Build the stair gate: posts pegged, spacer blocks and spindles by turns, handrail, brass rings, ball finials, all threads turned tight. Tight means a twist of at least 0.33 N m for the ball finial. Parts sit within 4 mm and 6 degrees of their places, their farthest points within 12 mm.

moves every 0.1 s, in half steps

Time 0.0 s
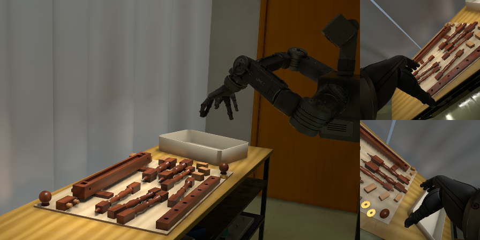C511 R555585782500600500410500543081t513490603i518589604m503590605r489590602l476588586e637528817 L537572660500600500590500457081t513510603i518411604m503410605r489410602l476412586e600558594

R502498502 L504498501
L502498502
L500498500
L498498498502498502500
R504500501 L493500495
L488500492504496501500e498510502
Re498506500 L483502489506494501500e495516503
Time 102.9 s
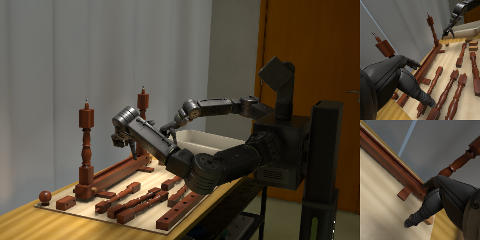C511 R487628776491599493403492521061t512489603i513589604m505536562r492534555l482533550e584585804 L462603646517592536547524415081t512511603i519412605m505411605r492467556l482467550e524601580

hold
hold
hold
hold
hold
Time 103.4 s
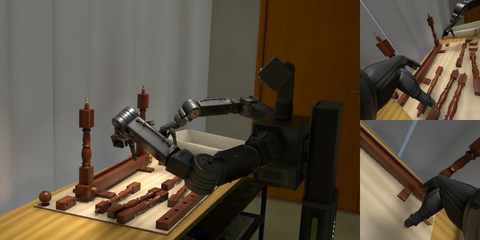C511 R487628775491599494403492521061t512489603i513589604m505536562r492534555l482533550e584585804 L462603645517592536548524415081t512511603i519412605m505411605r492467556l482467550e524601580

hold
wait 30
R501506522t500506502i500498501
R498514548t500513502i500493502
R491522580t500517501i500489501
R481528600498500502500i500488501
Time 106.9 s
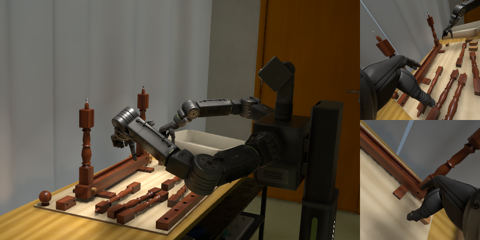C511 R486630783491599493402492521042t513503605i513580606m505536562r492534555l482533550e585586804 L462603645517592536548524415081t512511603i519412605m505411605r492467556l482467550e524601580

R464528606t500509500i500489500
R443526603t500510500i500489500
R425530588t500514500i500489500
R418538573t500512500i500489500e421528456
R431554552t500509500i500488500e427532457
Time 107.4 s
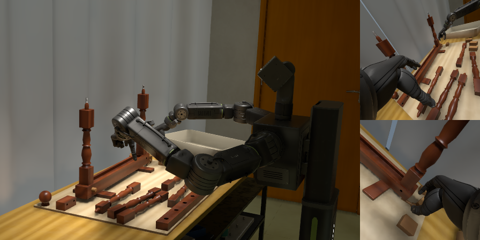C511 R474637801491599492402492521018t513519605i513563606m505536562r492534555l482533550e578592801 L462603646517592536548524415081t512511603i519412605m505411605r492467556l482467550e524601580

R452564533t500499500i500497500
R473568518t501506498i501491498m500500499r500500499l500500499
R486558509t500503500i500495500m500501500r500499500l500500501
R495538505t500504499i500495499l500500501
R498520502t501508498i501491498m500500499r500500499l500500499
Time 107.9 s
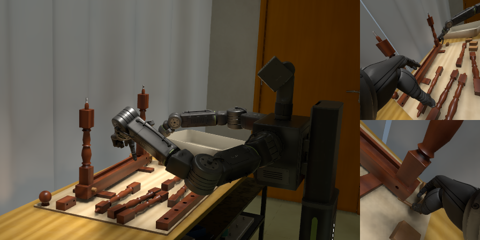C511 R468648805490599493403492521009t513524604i513554605m505537562r492534555l482533550e570598796 L462603646517592536548524415081t512511603i519412605m505411605r492467556l482467550e524601580

Rt500499500i499500500m500500501r500500501l500500499
R502502500t500504499i500495499m500499500r500500499
Rt499497501i499504501m500500501r500500501l500500501
Rt500502500i500498500
Rt499498501i499504501
Rt500498501
hold
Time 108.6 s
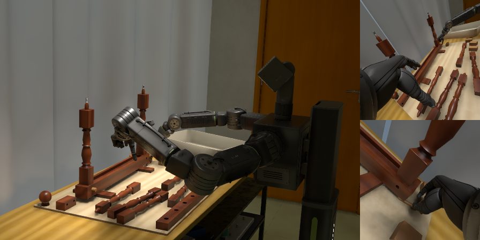C511 R468649805490599493403491521007t513525604i513553605m505537562r492534556l482533550e570599796 L462603645517592536548524415081t512511603i519412605m505411605r492467556l482467550e524601580

hold
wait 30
R501514496500498502500
R501530494
R501538494
R502536498
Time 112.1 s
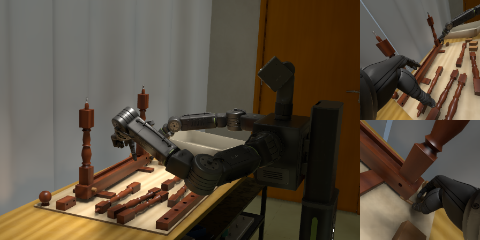C511 R468652804489599493402491520009t513524605i513554605m505537562r492534556l482533550e570601796 L462603645517592536548524415081t512511603i519412605m505411605r492467556l482467550e524601580

R504530499
R504524499
R504516499
hold
R502504500
